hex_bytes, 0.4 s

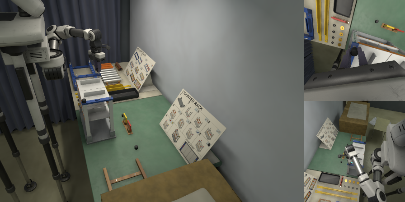R -323 581 1245, 0 100 0, 81 0 -59, 21. Base. Camera 908, 3 55 84, 100 -6 0

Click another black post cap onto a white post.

801800842800800800FFB800800800
